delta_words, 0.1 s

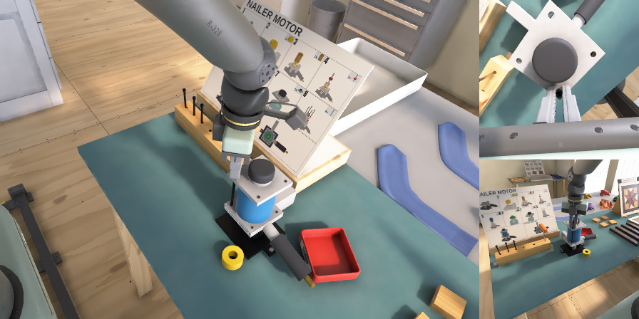R 35 467 438, 0 100 0, -12 0 -99, 9. Camera 1474, 7 71 70, 100 -9 0

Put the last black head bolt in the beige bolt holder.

R up 4 close 9
